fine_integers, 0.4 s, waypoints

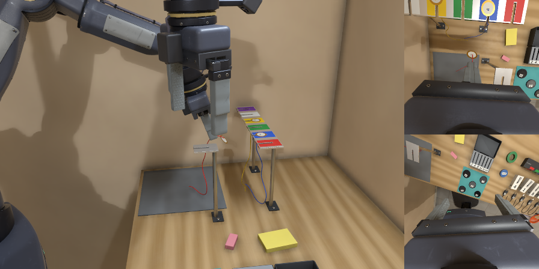R 423 -142 1173, 0 0 -100, 0 -100 0, 110. L 607 123 1000, 29 -13 -95, -44 -90 -1, 0. Base. Camera 210 -537 1331, 45 80 -39, 86 -50 -4
42265,-14162,117256,-31415,-10,36,11000,60717,12254,100004,29595,-6845,4807,0,0,0,0

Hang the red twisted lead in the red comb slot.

42265,-14161,117211,-31415,-10,13,11000,62096,5313,103958,28279,-6361,8354,0,-9,28,-4
